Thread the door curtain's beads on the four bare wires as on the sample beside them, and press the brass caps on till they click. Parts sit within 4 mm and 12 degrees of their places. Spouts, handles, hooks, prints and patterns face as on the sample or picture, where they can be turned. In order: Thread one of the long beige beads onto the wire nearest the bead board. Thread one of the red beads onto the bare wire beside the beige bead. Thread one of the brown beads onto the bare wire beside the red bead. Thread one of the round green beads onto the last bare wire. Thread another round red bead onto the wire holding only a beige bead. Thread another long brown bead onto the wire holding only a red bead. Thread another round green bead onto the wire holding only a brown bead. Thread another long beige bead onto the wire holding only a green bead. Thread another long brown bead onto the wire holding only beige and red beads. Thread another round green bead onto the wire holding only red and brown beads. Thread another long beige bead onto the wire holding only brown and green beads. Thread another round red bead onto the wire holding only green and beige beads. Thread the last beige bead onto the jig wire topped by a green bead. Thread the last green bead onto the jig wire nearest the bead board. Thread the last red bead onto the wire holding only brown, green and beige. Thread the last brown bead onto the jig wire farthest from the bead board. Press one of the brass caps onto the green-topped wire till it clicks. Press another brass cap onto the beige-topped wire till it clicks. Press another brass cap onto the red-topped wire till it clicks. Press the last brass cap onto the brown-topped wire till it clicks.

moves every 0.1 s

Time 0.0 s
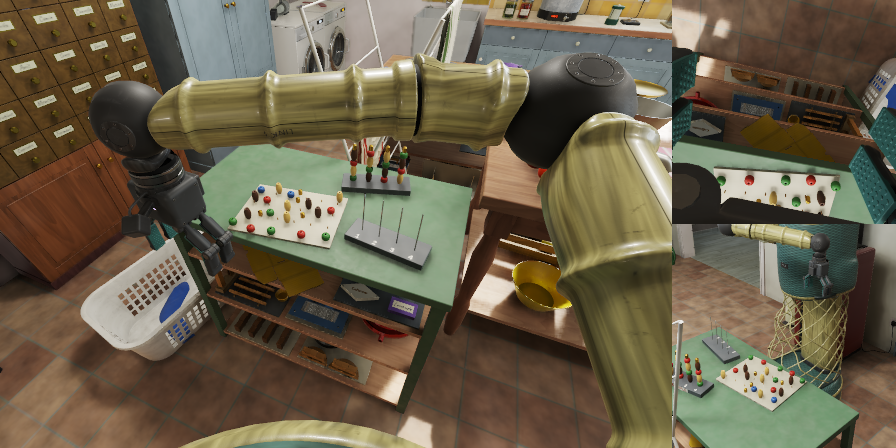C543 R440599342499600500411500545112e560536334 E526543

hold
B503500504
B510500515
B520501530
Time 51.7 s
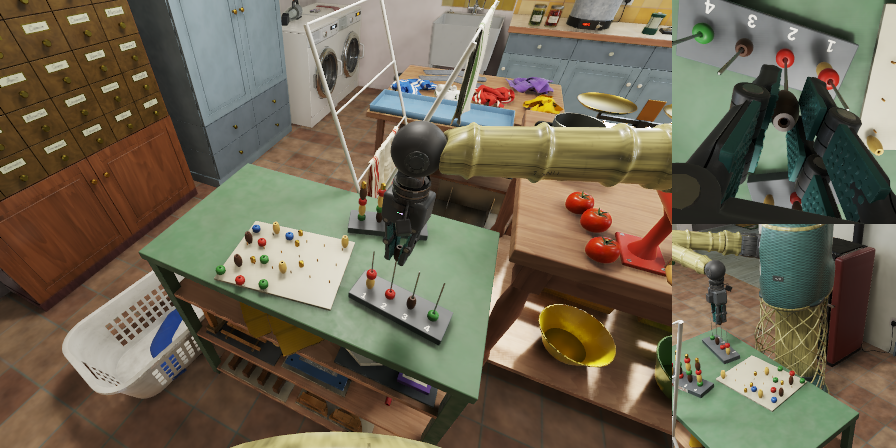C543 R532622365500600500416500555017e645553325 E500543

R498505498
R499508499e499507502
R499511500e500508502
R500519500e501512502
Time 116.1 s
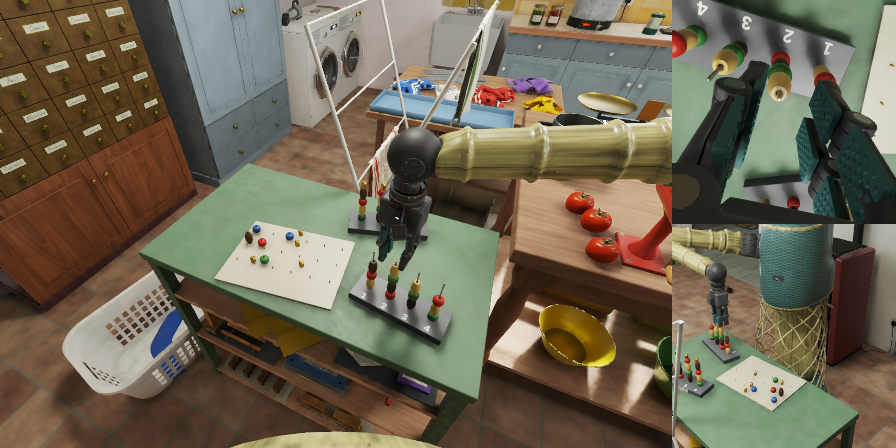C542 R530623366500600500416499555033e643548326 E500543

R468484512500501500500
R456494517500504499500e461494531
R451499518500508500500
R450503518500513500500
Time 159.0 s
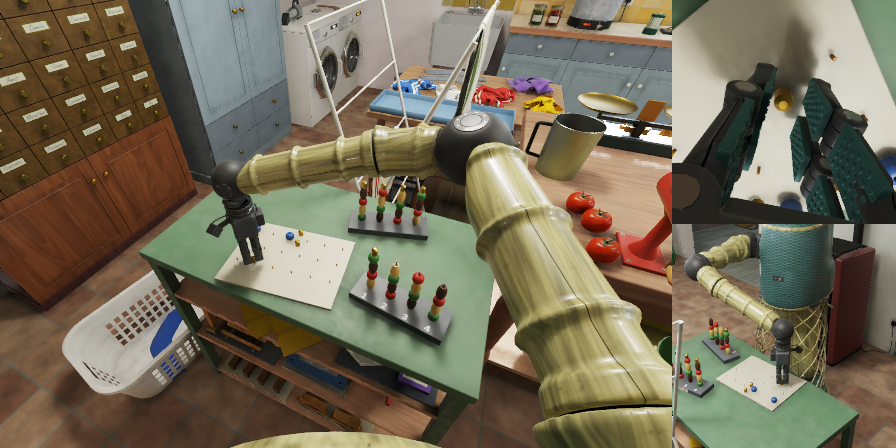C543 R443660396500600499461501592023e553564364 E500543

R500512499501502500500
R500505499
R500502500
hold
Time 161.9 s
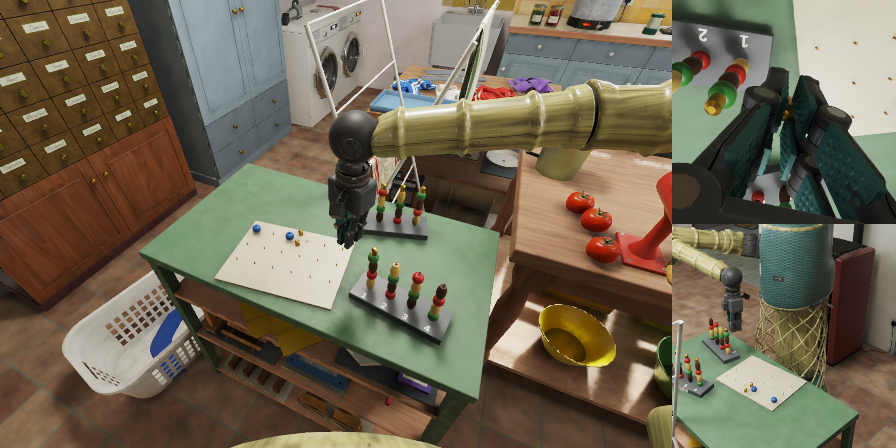C543 R510621375499600501424499564007e621542342 E500543

R550496484499491499500e547506470
R549500484499492500500
R545505485499494500500
R535507488499496499500
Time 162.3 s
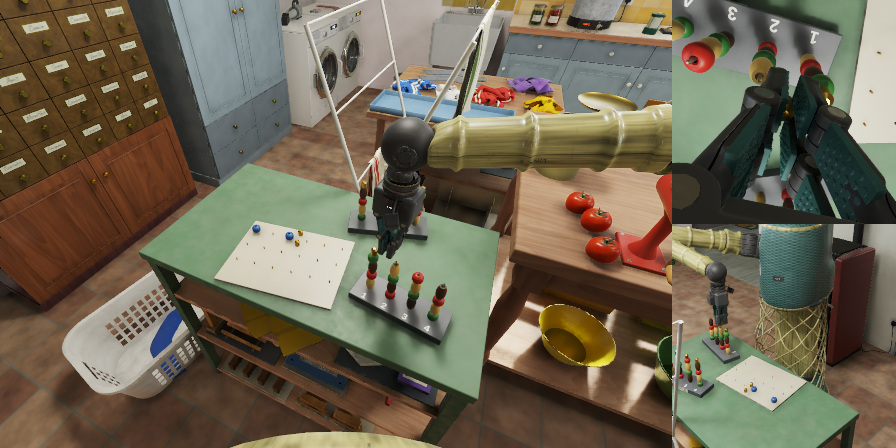C542 R530622368499600500417499556007e640545328 E500543

R522507493500497499500
R510505497
hold
hold
hold
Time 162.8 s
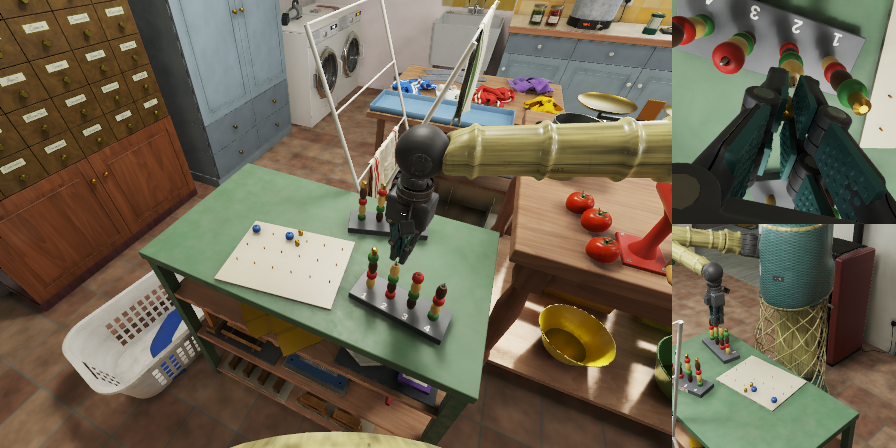C543 R534624367500600500416500554007e645547324 E500543

R499500499
R497501498
R496502497
R495502496
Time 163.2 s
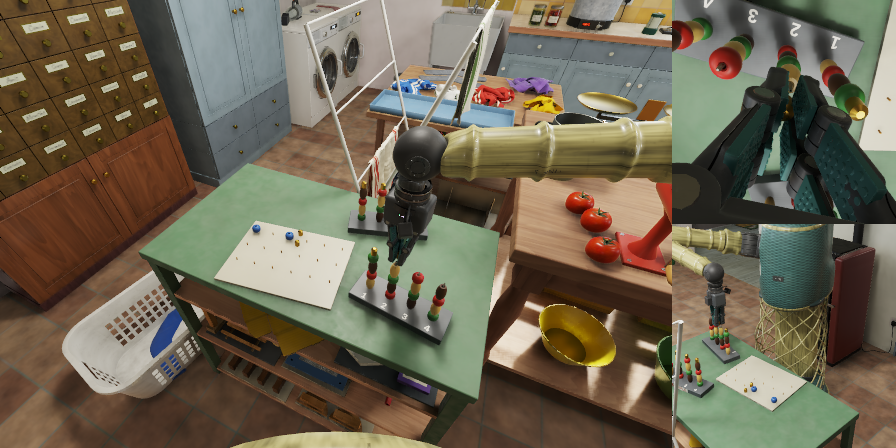C543 R533625366500600500416500555007e644547324 E500543

R495502496
R496502496
R498503498
R499504499
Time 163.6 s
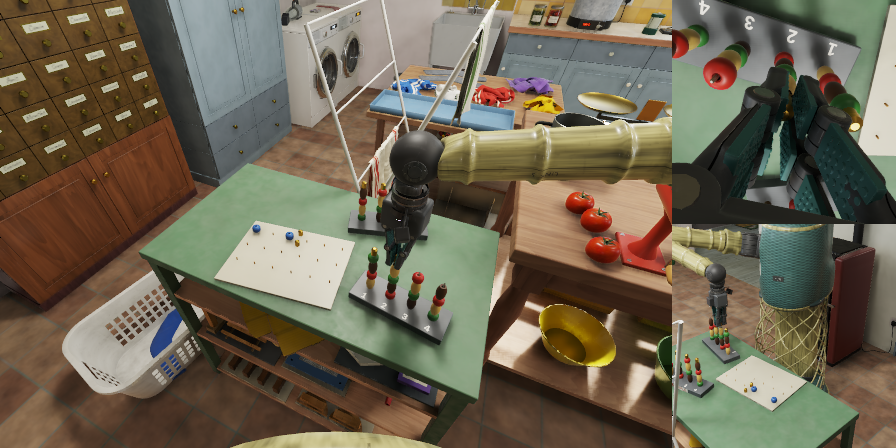C543 R532626365500600500416500555007e644547325 E500543

R499505500
R500505500
R500505500
R500504500
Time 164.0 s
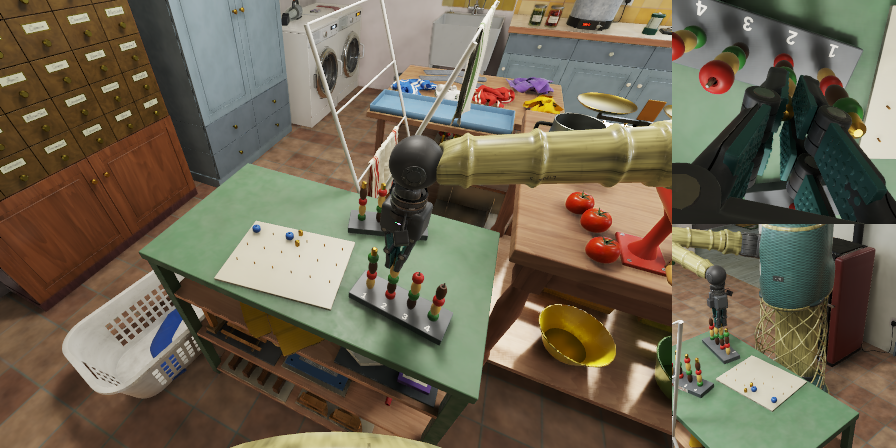C542 R532628365500600500416499555007e644548326 E500543

R500506500
R500508500
R500510500e498508503
R500512500
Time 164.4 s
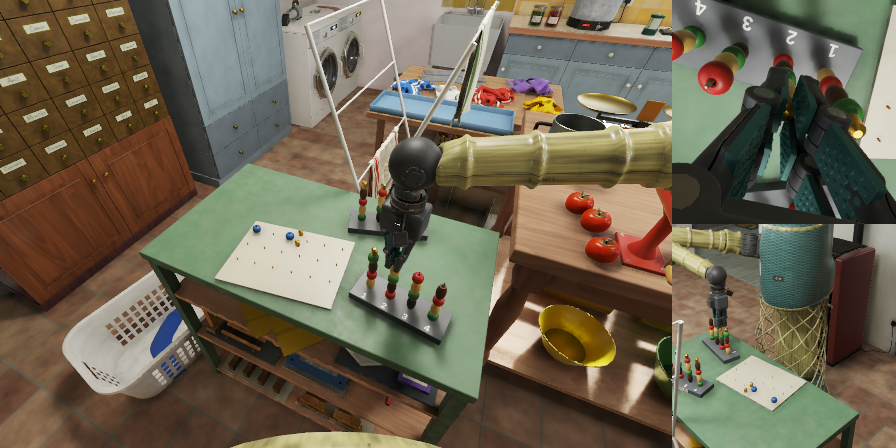C542 R532628365500600501416499555007e644548326 E500543

R500514500499500500500
R500516500
R500518500
R500501502500500500500
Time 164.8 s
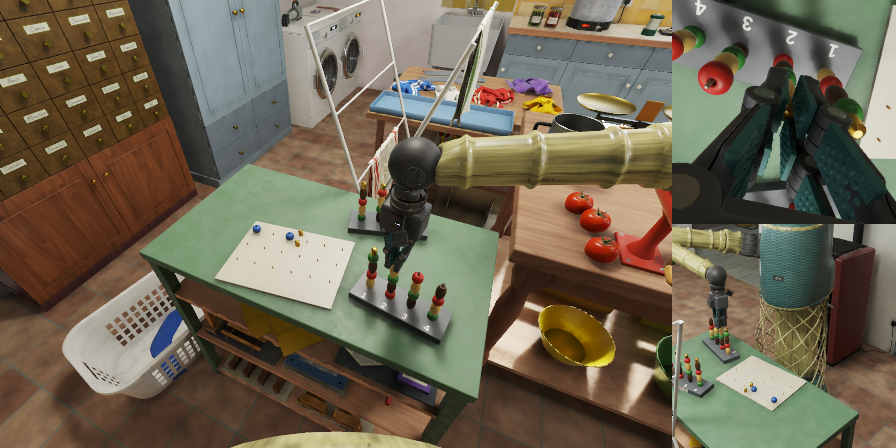C542 R532628365500600501416499554007e643549327 E500543

R500501501
hold
hold
hold
hold
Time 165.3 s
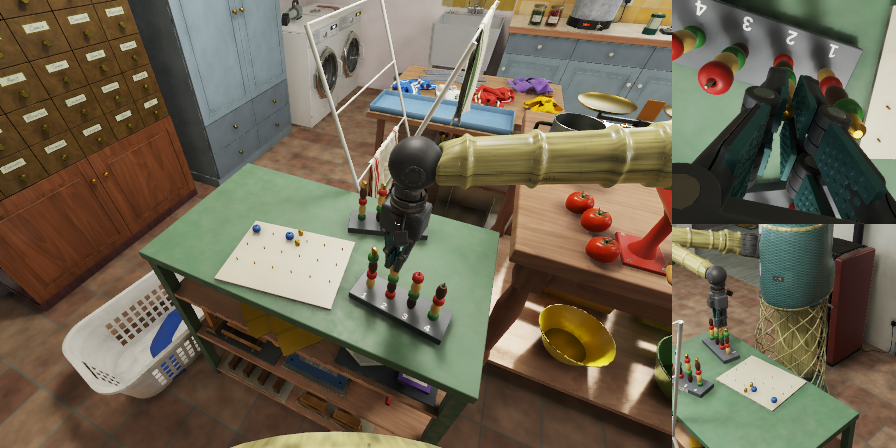C542 R532628365500600501416500554007e643548326 E500543

R500501500499500500500
R500500500
R500498500
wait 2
R500500500500500500500
hold
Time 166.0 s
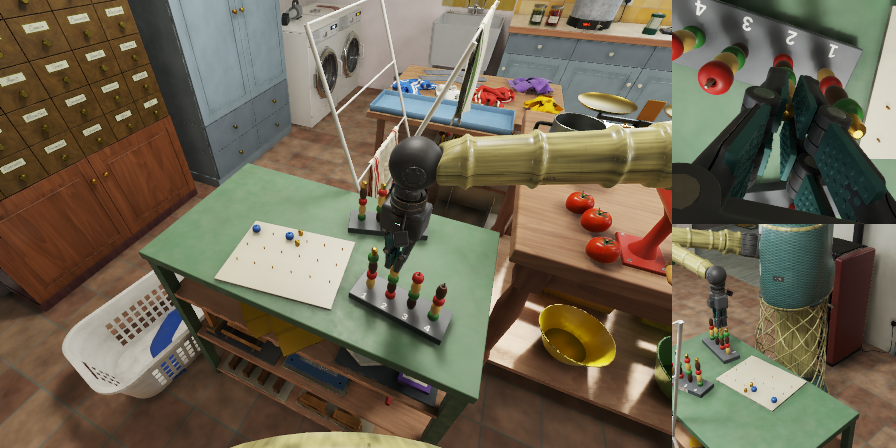C543 R532628365500600501416499554007e644548326 E500543

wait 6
R500500500500500500516
R500499500
R500499500499501500500
R500499500
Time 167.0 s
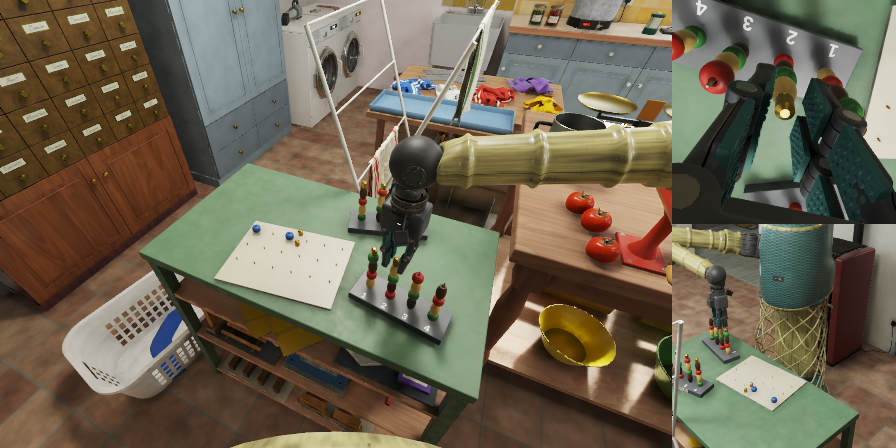C543 R532628365499600500416499555023e644548326 E500543

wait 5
R499500500
hold
hold
R499498499
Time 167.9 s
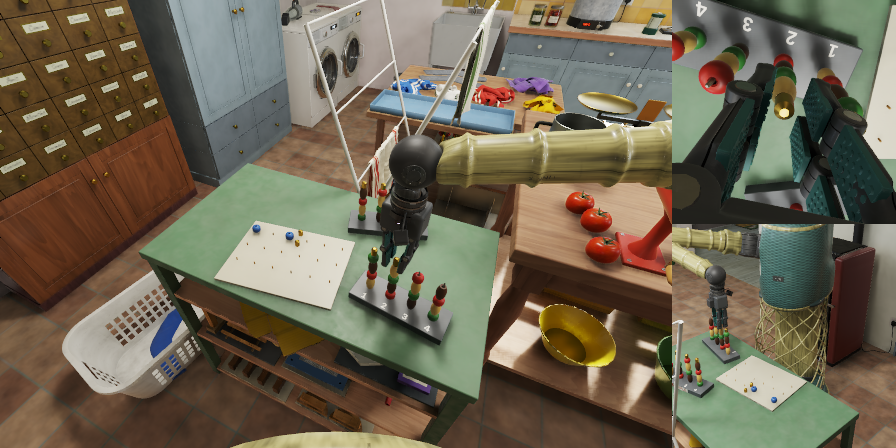C543 R532627365500600500417500555023e644548326 E500543

R499490499
R498481501
R494472506
R488469512
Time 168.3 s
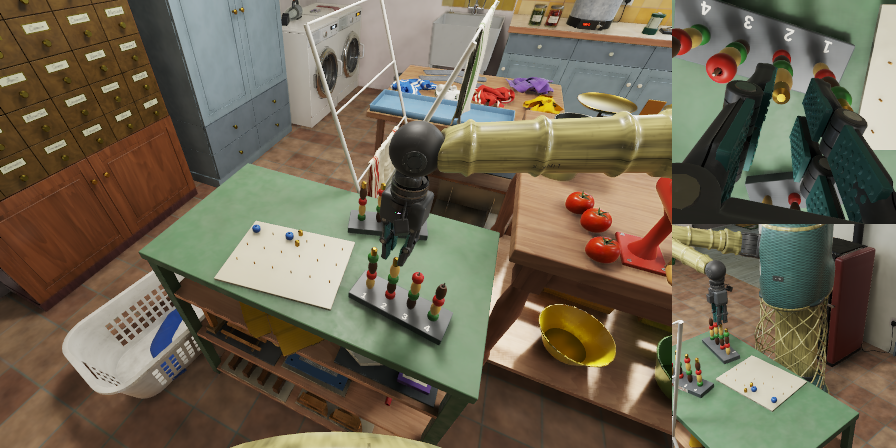C542 R531620366499600500417500555023e642544325 E500543

R478480522
R470496531500500499500
R466509537e462504532
R465517538
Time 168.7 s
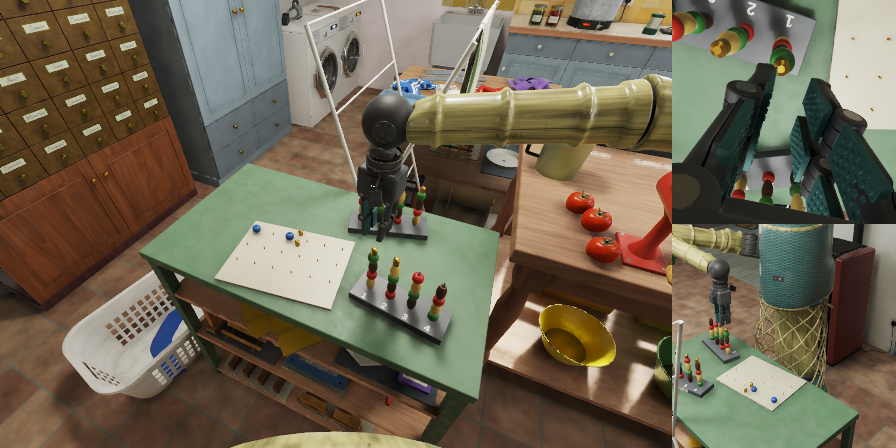C543 R519616378500600499416501555023e630541335 E500543

R466522537
R466524535
R466527535
R467528535
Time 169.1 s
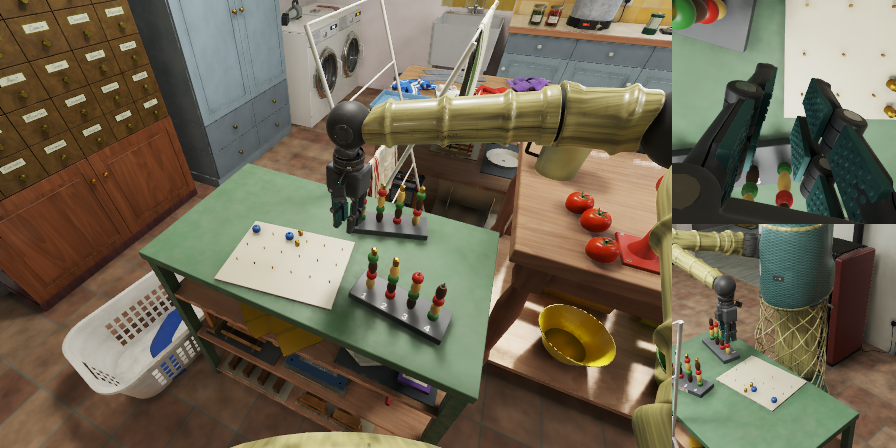C543 R505626394500600499416501555023e613546348 E500543

R468529535
R468528535
R467529534
R467529534
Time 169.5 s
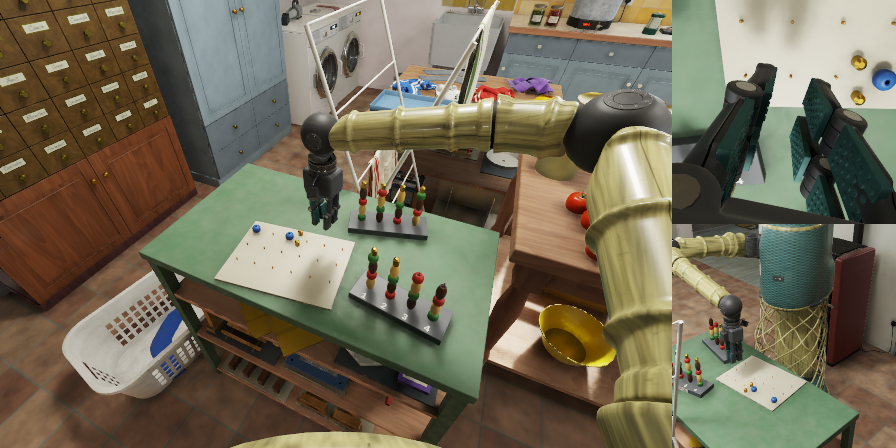C543 R491639409501600499416501555023e595554357 E500543

R468528534
R471526532
R476520525
R483513517
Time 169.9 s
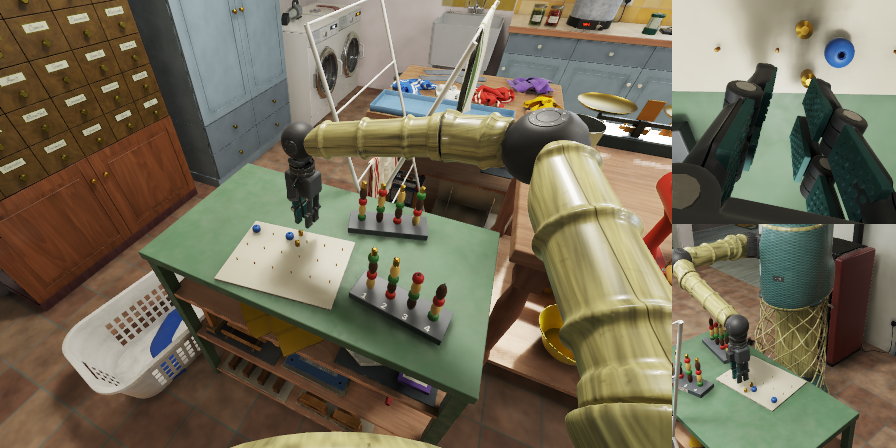C543 R478649422501600499416501555023e578562362 E500543

R492506509
hold
hold
hold
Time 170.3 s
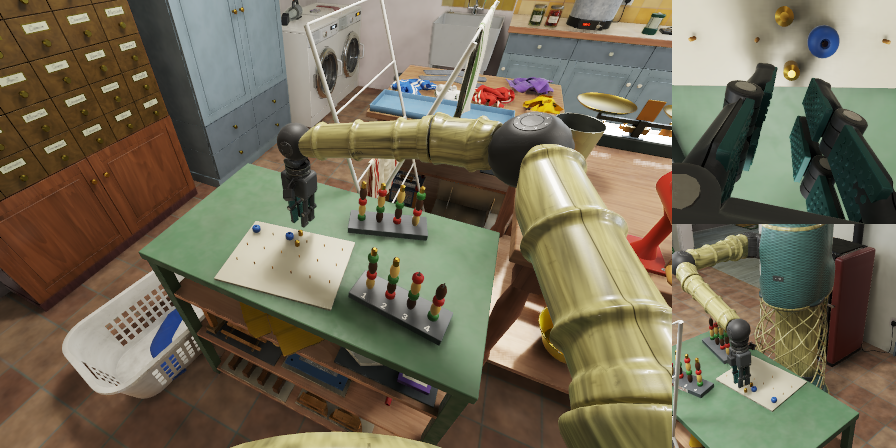C543 R476651425500600500417500555023e575564363 E500543

R499512500
R499523501e497517502
R499526501
R500521501
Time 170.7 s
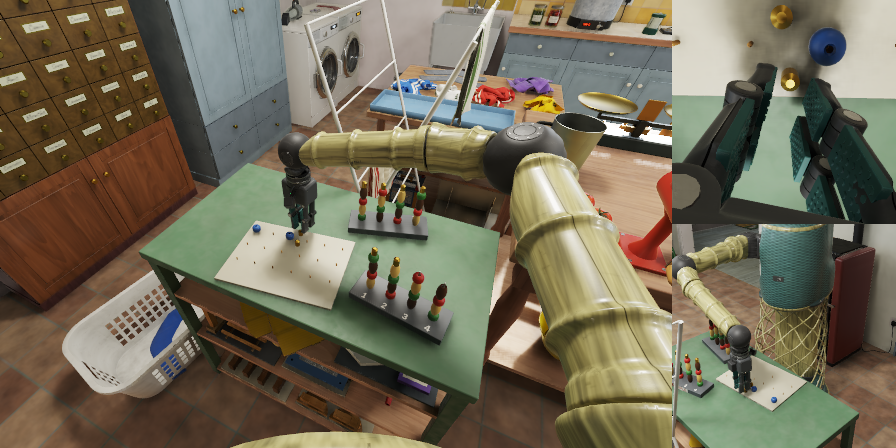C543 R476658425500600499416501555023e574569363 E500543

R500512500
R500505500
R500501500
hold
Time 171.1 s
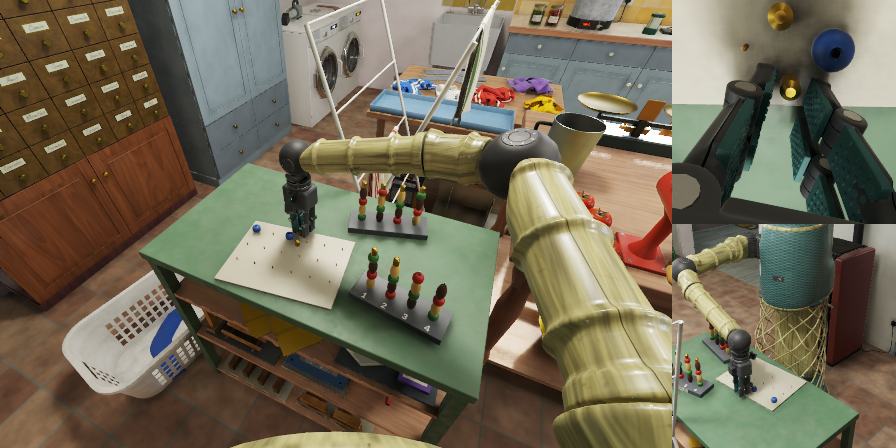C543 R476662425500600500416500555023e573571363 E500543

R500500499500500500477
hold
R500500500
hold
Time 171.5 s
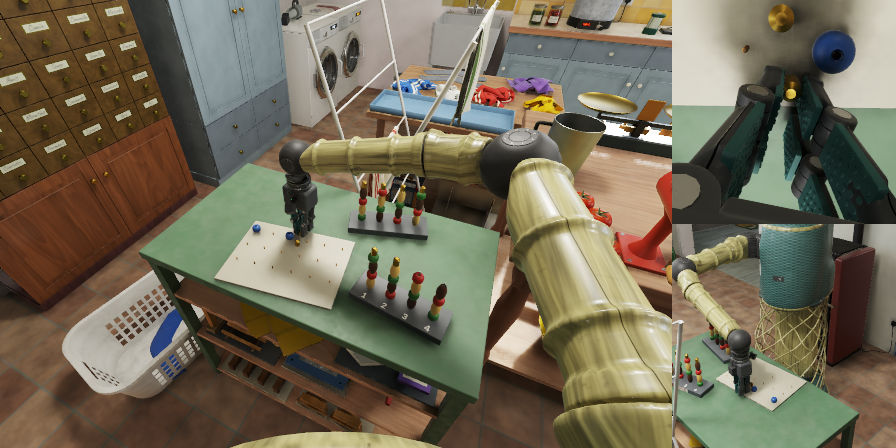C543 R476662425500600500416500555012e573571364 E500543

hold
hold
R501491499
R504481497
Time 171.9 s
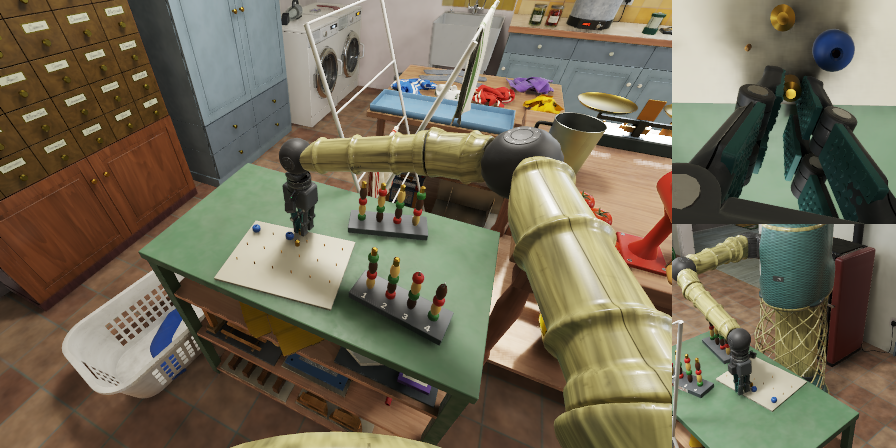C543 R476659425500600500416500555012e574570363 E500543

R515474489
R527473479
R537474473
R540476470
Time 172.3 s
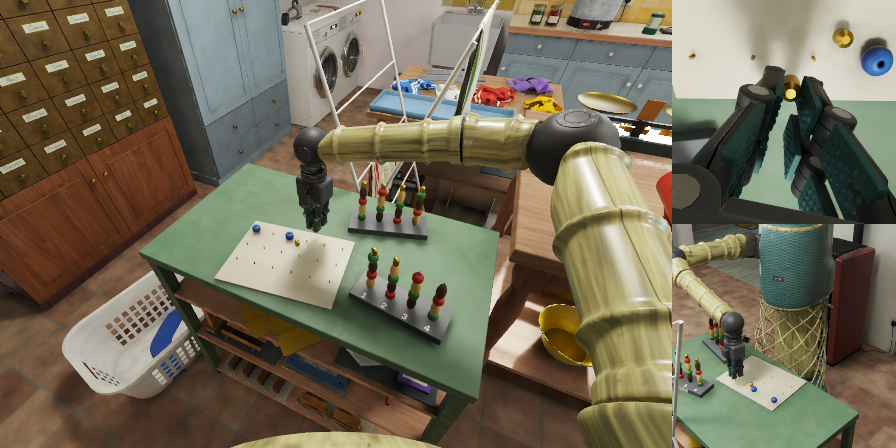C543 R489648416500600501416499555012e588561360 E500543

R541478469
R542479469
R542480468
R542481467
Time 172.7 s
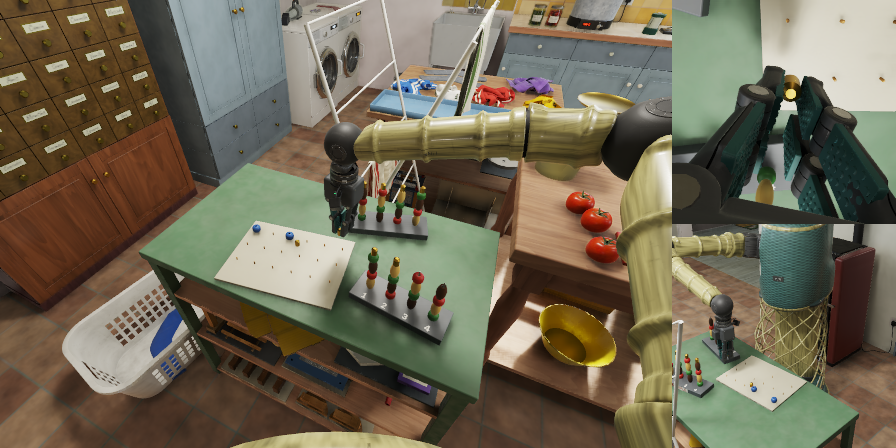C543 R506639402500600501416499555012e609554351 E500543

R542481466e548491473
R542482466
R541483466
R541484465
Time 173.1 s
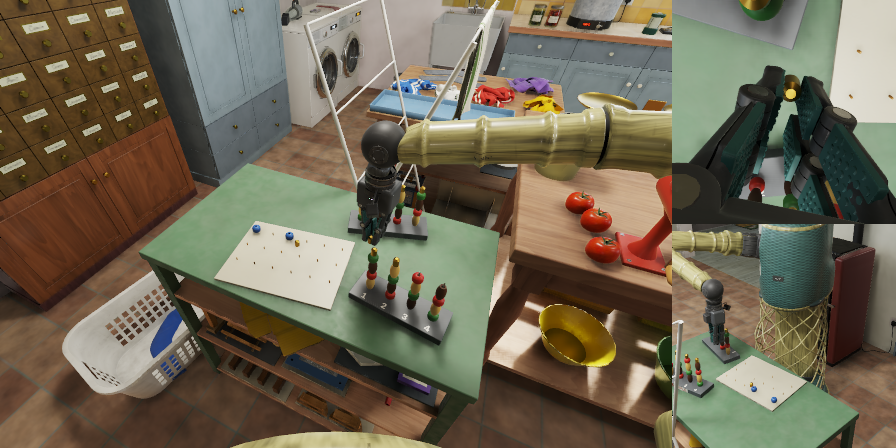C543 R524632387500600501416499555012e629550339 E500543

R541484464
R541485464
R538486463
R534489463e536503463
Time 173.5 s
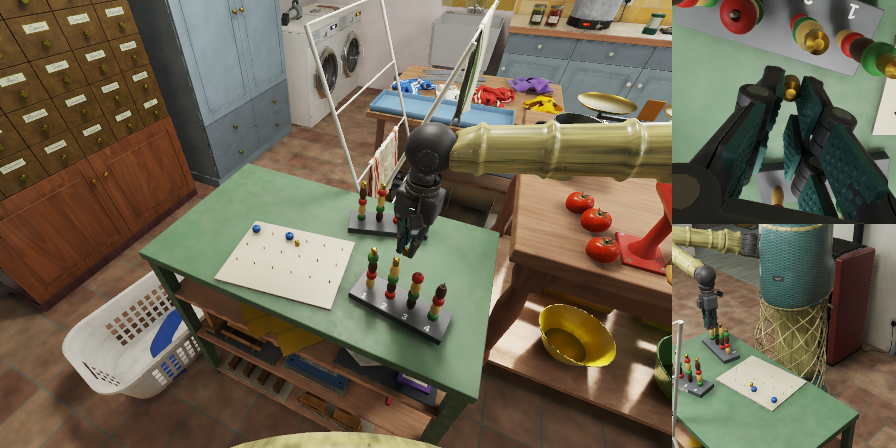C543 R541625371500600501416499555012e646547322 E500543

R525493469
R515497477
R506499488
R501500496
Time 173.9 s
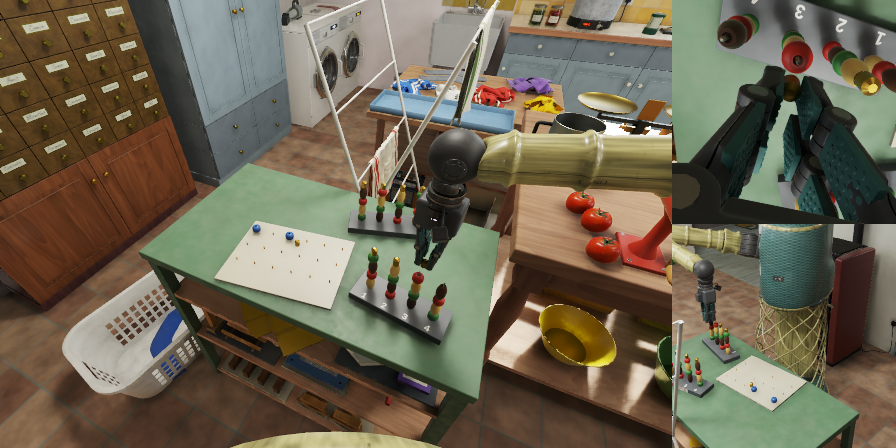C543 R547624363500600500416500555012e655548313 E500543

hold
hold
R499500499
R497501497
R496501496
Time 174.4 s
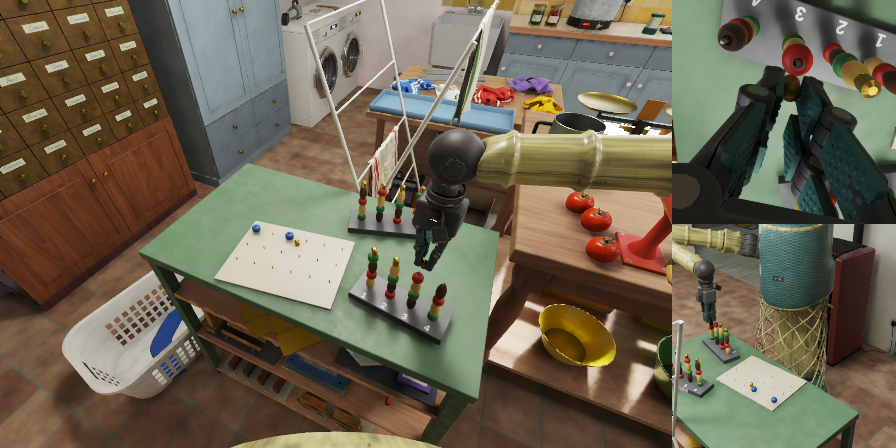C543 R547624363500600500416500555012e655548313 E500543

R496502496
R496502496
R496502496
R497503497
